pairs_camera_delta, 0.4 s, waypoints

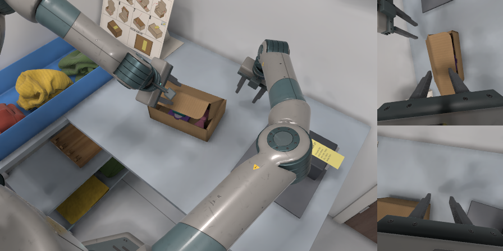R 216 -116 992, -8 33 94, 84 53 -12, 60. L -51 -107 878, 31 8 95, -41 91 5, 54. Base. Camera 828, -3 -59 -81

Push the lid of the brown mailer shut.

R: position x=-89 y=-37 z=+67 rotation rx=-0.8 ry=-0.1 rz=+0.0 | L: position x=+0 y=+0 z=+0 rotation rx=+0.0 ry=+0.5 rz=-0.1 grip=+1 | base forward=+0 left=+0 turn_left=+0.0
